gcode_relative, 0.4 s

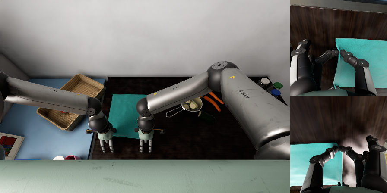R 325 -4 785, 0 0 -100, -100 0 0, 0, tips 0 -10 144, 23 78 145, 0 7 145, -23 78 146. L 325 201 785, 1 1 -100, 100 0 1, 0, tips 0 12 143, 23 -78 145, 0 -5 143, -23 -78 145. Base. Head 0 57. Camera 125 1 1530, 54 0 -84, 0 -100 0

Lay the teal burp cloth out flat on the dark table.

T1 G91 G1 X-6.1 Y-0.5 Z0.7 A0.0 B0.0 C0.0 S38.1
T1 M100 (thumb) 0.0 -29.0 4.9
T1 M100 (index) 0.0 23.6 -14.3
T1 M100 (middle) 0.0 33.5 7.4
T1 M100 (ring) 0.0 20.5 -12.2
T2 G91 G1 X-5.8 Y0.2 Z1.4 A0.0 B0.0 C0.0 S36.9
T2 M100 (thumb) 0.0 36.1 11.4
T2 M100 (index) 0.0 -24.2 -15.9
T2 M100 (middle) 0.0 -46.3 18.3
T2 M100 (ring) 0.0 -21.8 -13.2
